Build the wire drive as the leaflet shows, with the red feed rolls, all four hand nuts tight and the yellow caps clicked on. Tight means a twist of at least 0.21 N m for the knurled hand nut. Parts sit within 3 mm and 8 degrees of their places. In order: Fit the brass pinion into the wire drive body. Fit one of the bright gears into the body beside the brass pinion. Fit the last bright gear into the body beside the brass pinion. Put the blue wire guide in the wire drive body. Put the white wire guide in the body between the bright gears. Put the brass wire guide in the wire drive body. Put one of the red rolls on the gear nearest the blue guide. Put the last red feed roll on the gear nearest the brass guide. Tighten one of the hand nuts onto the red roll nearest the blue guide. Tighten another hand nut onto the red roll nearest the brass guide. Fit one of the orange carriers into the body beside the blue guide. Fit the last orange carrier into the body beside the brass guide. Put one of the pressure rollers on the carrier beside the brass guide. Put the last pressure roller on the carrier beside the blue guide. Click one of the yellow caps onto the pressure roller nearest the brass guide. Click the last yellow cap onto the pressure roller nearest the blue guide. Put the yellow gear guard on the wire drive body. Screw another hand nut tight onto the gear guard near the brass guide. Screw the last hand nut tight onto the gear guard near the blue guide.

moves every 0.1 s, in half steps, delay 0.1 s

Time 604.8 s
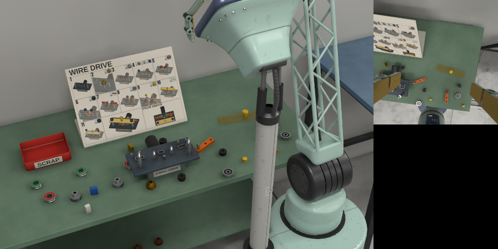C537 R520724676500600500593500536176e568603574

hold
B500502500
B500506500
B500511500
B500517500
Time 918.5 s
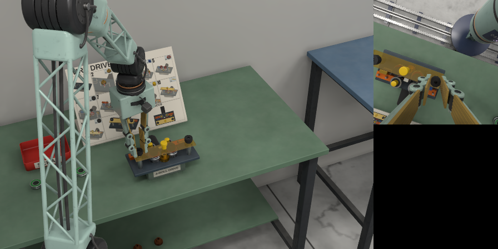C537 R451782593500600500412500452027e430614512

R499500503500576500500
R499500503500560500500
R499500504502530499500
hold
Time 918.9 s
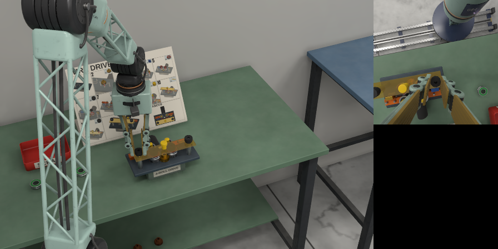C537 R451782593500600500400500499027e430614512

hold
R500500500500500500500
hold
hold
hold
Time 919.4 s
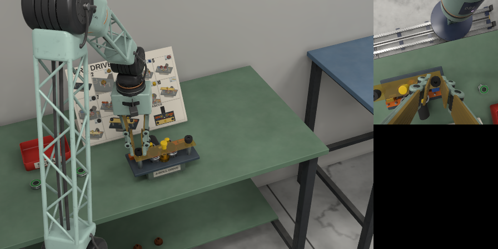C537 R451782593500600500400500500027e430614512

R500500500500500500500
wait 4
R500500500500500500515
R500500500500500500509
hold
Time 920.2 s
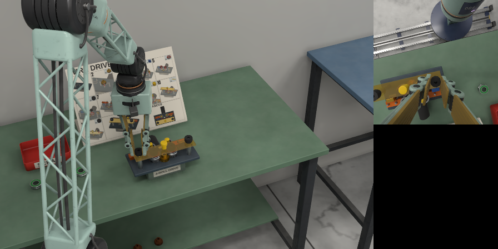C537 R451782593500600500400500500027e430614512

hold
hold
hold
R500500500500482500500
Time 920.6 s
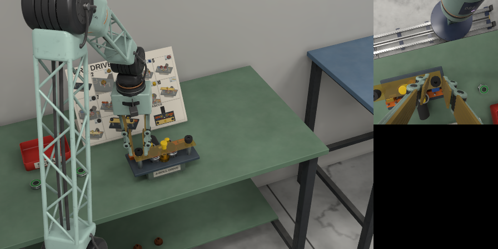C537 R451782593500600500400500500036e430614512

R501500502500452500500
R499500504500430500500
R499500503500420500500
R500500500500416500500
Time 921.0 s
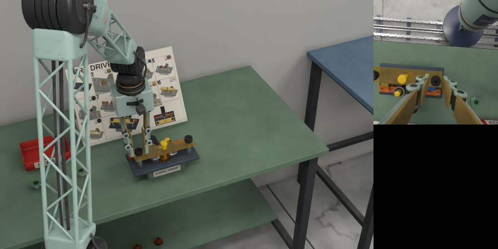C537 R451782593500600500407500463036e430614512

R500500500500418500500
R500500500500418500500
R500500500500416500500
R500500500500416500500
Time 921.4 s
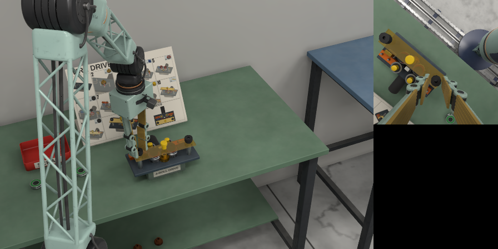C537 R451782593500600500447500415036e430614512

R500500500500418500500
R500500500500418500500
R500500500500418500500
R500500500500418500500
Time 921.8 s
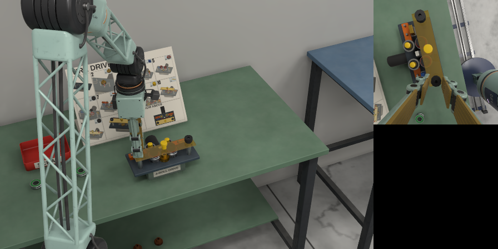C537 R451782594501600500507500400036e430614512

R499500498498418501500
R500500500498416501500
R501500502500418500500
R502500499500418500500
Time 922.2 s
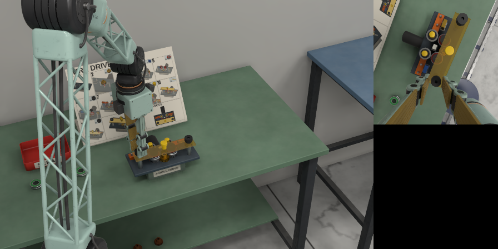C537 R451782594500600500565500424036e430614512

R499500498500418500500
R500500500500416500500
R500500500500418500500
R500500500500418500500
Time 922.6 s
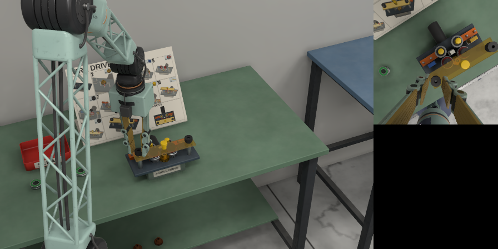C537 R451782593500600500597500476036e430614512

R500500500500418500500
R500500500500418500500
R500500500500418500500
R500500500500418500500
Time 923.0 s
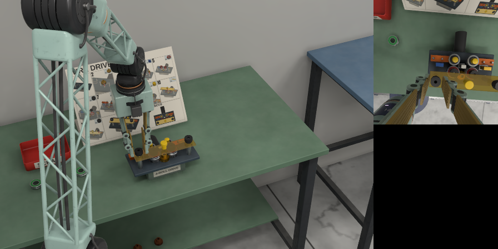C537 R451782593500600500593500537036e430614512

R500500500500418500500
R500500500500416500500
R500500500500416500500
R500500500500418500500
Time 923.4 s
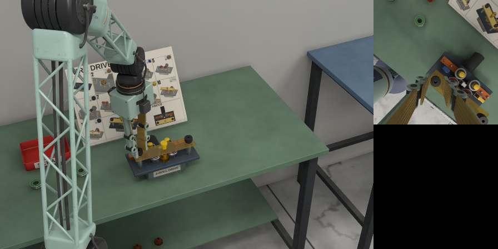C537 R451782593500600500553500585036e430614512

R500500500500418500500
R500500500500418500500
R500500500500418500500
R500500500500418500500
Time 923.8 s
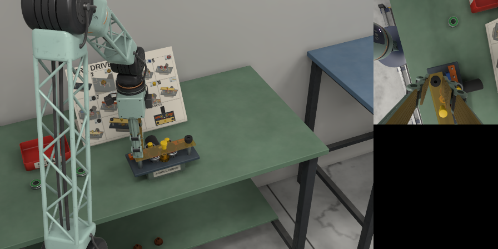C537 R451782593500600500493500600036e430614512

R500500500500418500500
R500500500500416500500
R500500500500418500500
R500500500500430500500
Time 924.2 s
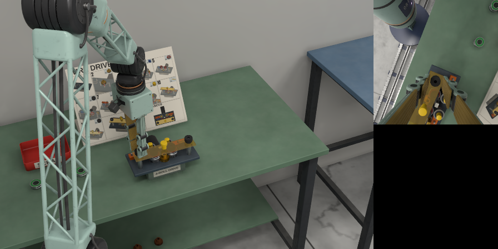C537 R451782593500600500436500577036e430614512

R500500500500462500500
hold
hold
R500500500500502500464
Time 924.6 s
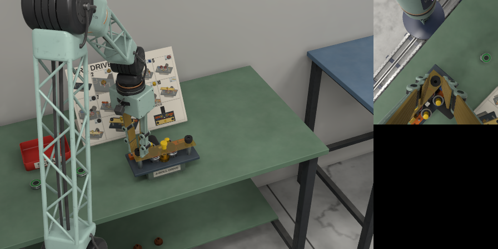C537 R451782593500600500419500558036e430614512

hold
R500500500500500500500
hold
hold
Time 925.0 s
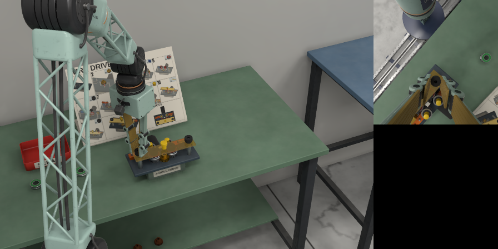C537 R451782593500600500419500559027e430614512

hold
R501500502500512500500
R501500502500542500500
R501500502500568500500
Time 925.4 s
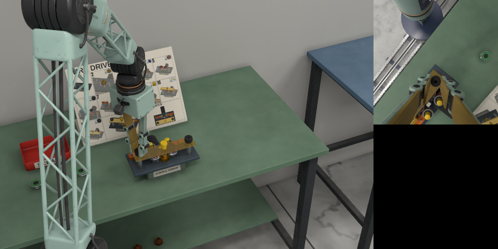C537 R451782593500600500424500565027e430614512

R501500502500578500500
R501500502500580500500
R501500502500580500500
R501500502500580500500
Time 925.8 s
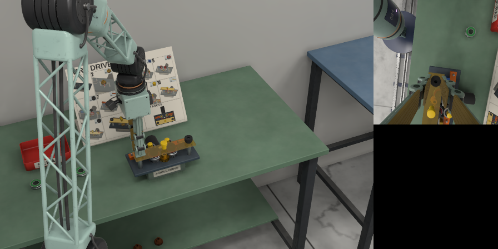C537 R451782593500600500472500596027e430614512

R501500502500580500500
R501500502500578500500
R501500502500578500500
R501500502500580500500
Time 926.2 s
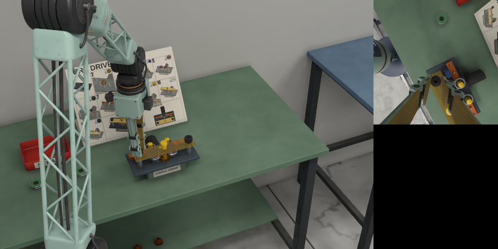C537 R451782593500600500530500595027e431614512

R501500502500580500500
R500500500500580500500
R500500500500580500500
R501500502500580500500
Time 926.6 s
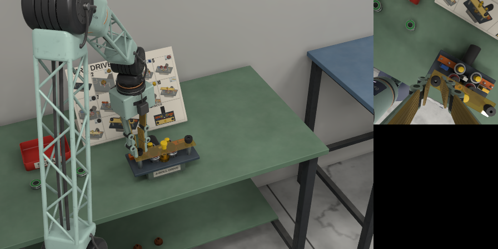C537 R451782593500600500579500561027e430614512

R501500502500578500500
R500500500500578500500
R500500500500578500500
R500500500500578500500
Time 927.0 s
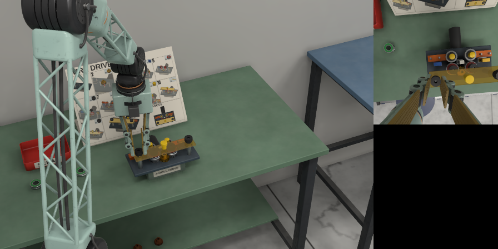C537 R451782593500600500600500507027e430614512

R501500502500578500500
R500500500500578500500
R500500500500578500500
R500500500500578500500
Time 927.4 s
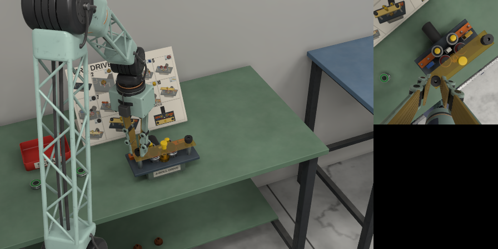C537 R451782593500600500586500450027e430614512

R501500502500578500500
R500500500500580500500
R501500502500578500500
R500500500500578500500
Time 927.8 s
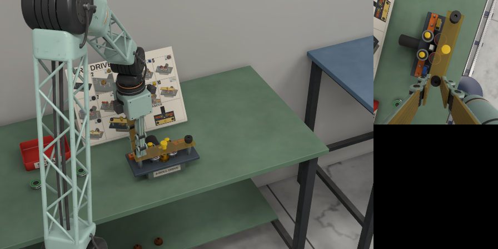C537 R451782593500600500543500410027e430614512

R501500502500578500500
R500500500500580500500
R501500502500580500500
R501500502500578500500
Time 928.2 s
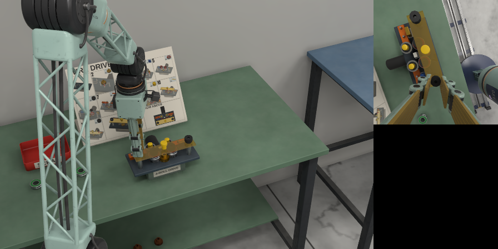C537 R451782593500600500485500401027e430614512

R501500502500578500500
R500500500500578500500
R501500502500578500500
R501500502500578500500
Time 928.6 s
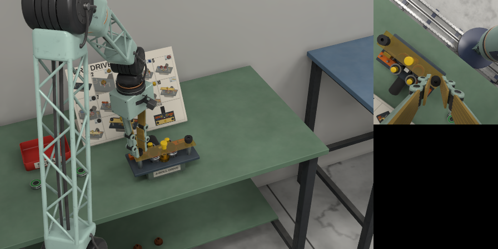C537 R451782593500600500432500426027e430614512

R501500502500578500500
R501500502500578500500
R501500502500578500500
R501500502500566500500
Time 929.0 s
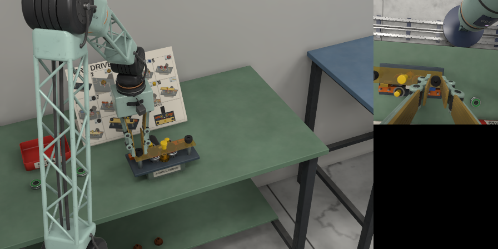C537 R451782593500600500403500477027e431614512

R501500502500536500500
hold
hold
R500500500500500500500
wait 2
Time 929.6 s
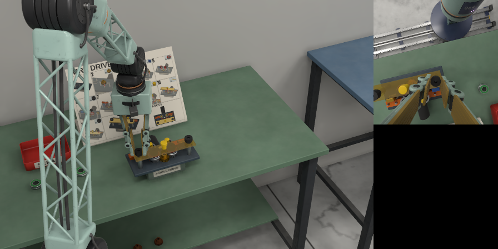C537 R451782593500600500400500501027e431614512

hold
R500500500500500500515
R500500500500500500509
hold
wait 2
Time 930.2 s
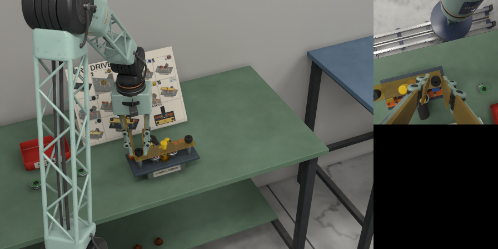C537 R451782593500600500400500501036e430614512

R500500500500478500500
R501500502500444500500
R501500502500422500500
R500500500500416500500
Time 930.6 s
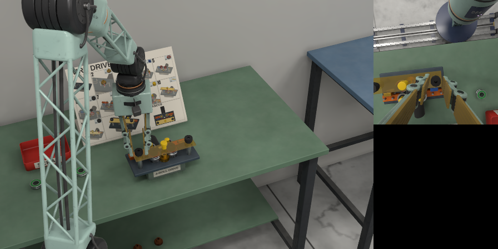C537 R451782593500600500402500481036e430614513

R499500498500416500500
R500500500500418500500
R500500500500418500500
R500500500500418500500
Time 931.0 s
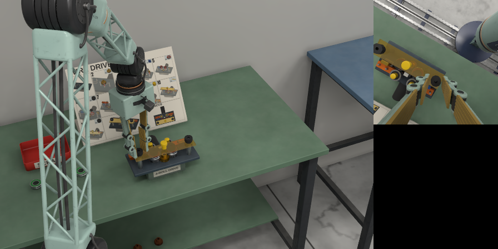C537 R451782593500600500432500427036e430614512

R500500500500416500500
R500500500500416500500
R500500500500418500500
R500500500500418500500
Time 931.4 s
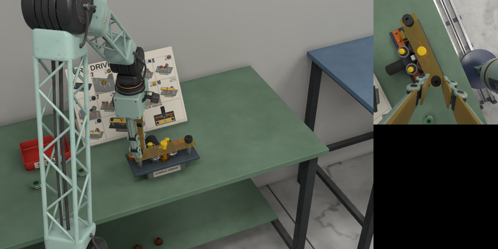C537 R451782593500600500488500401036e430614512

R500500500498418501500
R500500500498416501500
R500500500500418500500
R500500500500418500500
